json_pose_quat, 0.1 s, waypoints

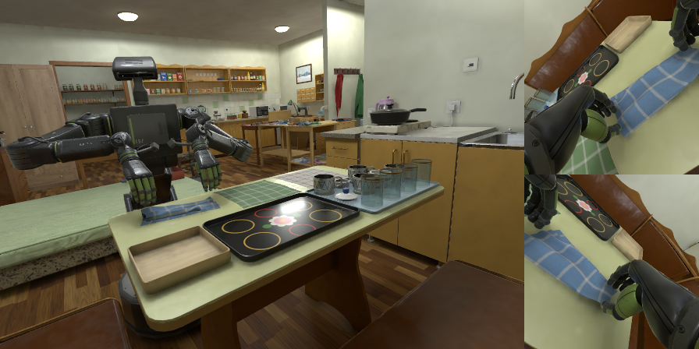R 498 -90 61, 12 2 -99, 97 21 12, 33, tips 15 23 124, 21 71 125, 4 71 126, -13 72 122, -28 74 110. L 485 114 59, 4 0 -100, -100 5 -4, 22, tips 15 -28 124, 21 -65 125, 4 -66 125, -12 -66 122, -28 -68 110. Base. Camera 1454 -180 328, -85 47 -23, 50 86 -7
{"right": {"position": [0.498, -0.090, 0.061], "rotation": [0.043, 0.628, 0.776, 0.044], "gripper": 0.033, "thumb": [0.015, 0.023, 0.124], "index": [0.021, 0.071, 0.125], "middle": [0.004, 0.071, 0.126], "ring": [-0.013, 0.072, 0.122], "little": [-0.028, 0.074, 0.110]}, "left": {"position": [0.485, 0.114, 0.059], "rotation": [0.013, -0.688, 0.725, -0.015], "gripper": 0.022, "thumb": [0.015, -0.028, 0.124], "index": [0.021, -0.065, 0.125], "middle": [0.004, -0.066, 0.125], "ring": [-0.012, -0.066, 0.122], "little": [-0.028, -0.068, 0.110]}, "base": [0.000, 0.000, 0.000]}

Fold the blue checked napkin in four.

{"right": {"position": [0.497, -0.091, 0.069], "rotation": [0.036, 0.628, 0.777, 0.036], "gripper": 0.035, "index": [0.021, 0.072, 0.125], "middle": [0.004, 0.072, 0.126], "little": [-0.028, 0.075, 0.110]}, "left": {"position": [0.486, 0.115, 0.065], "rotation": [0.013, -0.688, 0.726, -0.014], "gripper": 0.030, "thumb": [0.015, -0.025, 0.124], "index": [0.021, -0.069, 0.125], "middle": [0.004, -0.069, 0.125], "ring": [-0.012, -0.069, 0.122], "little": [-0.028, -0.071, 0.110]}, "base": [0.000, -0.001, 0.000]}
